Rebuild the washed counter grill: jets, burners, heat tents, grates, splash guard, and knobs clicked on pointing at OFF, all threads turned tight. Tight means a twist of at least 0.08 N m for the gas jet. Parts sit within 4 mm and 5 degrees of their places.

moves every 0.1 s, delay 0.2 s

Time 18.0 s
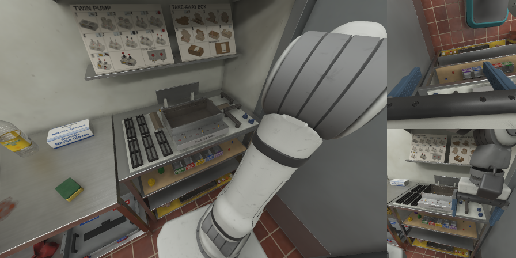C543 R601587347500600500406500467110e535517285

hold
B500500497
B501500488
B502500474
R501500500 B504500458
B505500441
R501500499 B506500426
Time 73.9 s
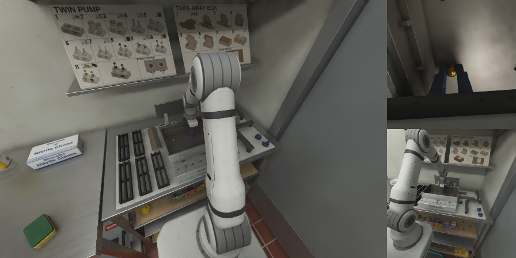C543 R497647395500600500513500401017e511530325

R500500500500565500500
R500500500500565500500
R500500500500565500500
R500500500500565500500
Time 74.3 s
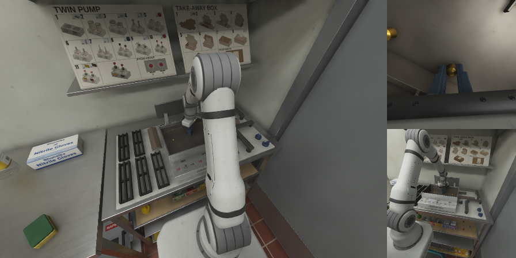C543 R497647395500600500431500428017e511530325

R500500500501565500500
R500500500501565500500
R500500500500565500500
R500500500500565500500
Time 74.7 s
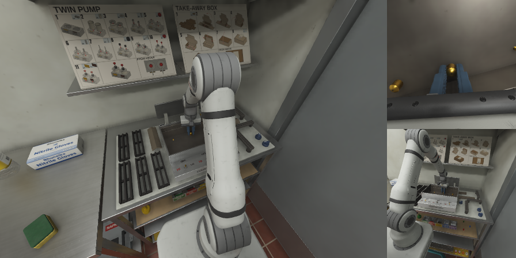C543 R497647395500600500400500498017e511530325

R500500500500565500500
R500500500500565500500
R500500500500565500500
R500500500500565500500
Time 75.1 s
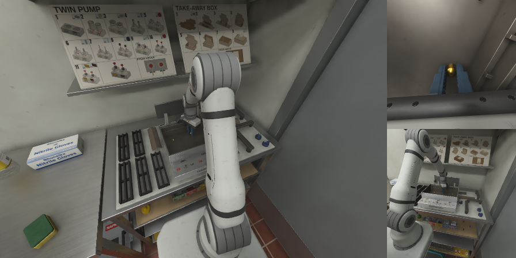C543 R497647395500600500444500583017e511530325

R500500500500565500500
R500500500500565500500
R500500500500565500500
R500500500500565500500
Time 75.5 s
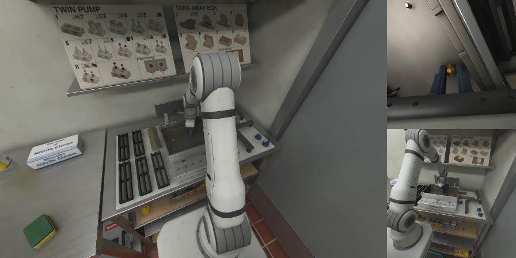C543 R497647395500600500530500595017e511530325

R500500500500561500500
R500500500500540500500
R500500500500517500500
hold
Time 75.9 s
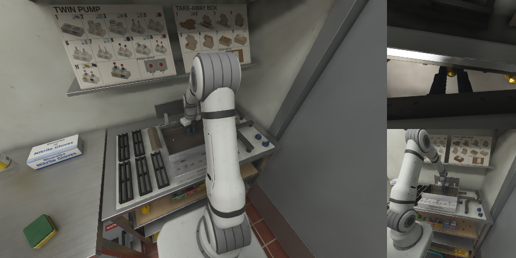C543 R497647395500600500588501547017e511530325

hold
R500500500500500500510
R500500500500500500506
hold
hold
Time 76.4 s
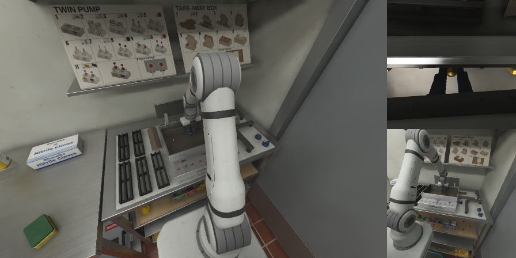C543 R497647395500600500590500544017e511530325

R500500500500496500500
R500499500500475500500
R500499500500452500500
R500499500500438500500
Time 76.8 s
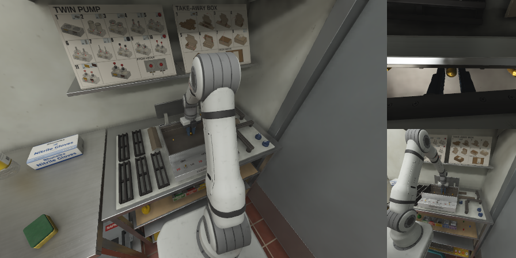C543 R497647395500600500584500555023e511530325

R500500499500436500500
R500500500500435500500
R500500500500435500500
R500500500500435500500
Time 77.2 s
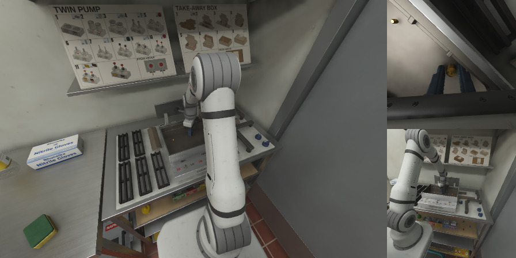C543 R497647395500600500513500599023e511530325

R500500499500435500500
R500500500500435500500
R500500500500435500500
R500500500500435500500
